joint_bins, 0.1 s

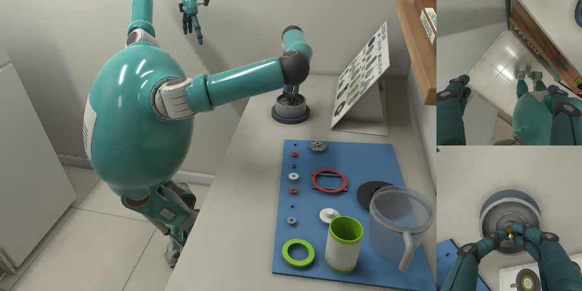R joints 116 53 -83 91 102 -86 28, 531 -109 84, -1 0 -100, 82 57 -1, 6, tips 0 -12 145, 12 11 146, -12 12 146. L joints 153 95 -85 131 -45 101 -19, 287 236 278, 0 0 -100, 0 -100 0, 126, tips 0 75 145, 12 -74 147, -12 -74 147. Torso joints 417. Base. Camera -142 -1112 767, 27 75 -60, 91 -40 -9

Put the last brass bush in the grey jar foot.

128 128 128 128 128 128 128 0 128 128 128 128 128 128 128 128 128 128 128 128 128 128 128 128 255 128 128 128 128 128 128 128 128 128 128 128 128 128
